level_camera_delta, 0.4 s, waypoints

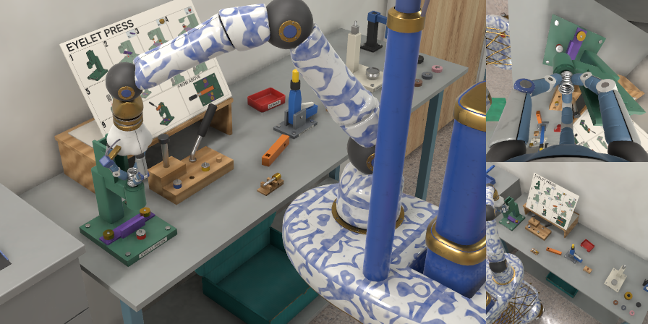R -259 834 1188, -8 98 18, -60 -19 78, 19, tips 0 -18 146, 15 8 146, -15 9 146. Base. Camera 1033, -1 56 83, 100 2 0

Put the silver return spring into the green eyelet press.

R503503497499500499485t500510495i488492493m512492494 B500500500
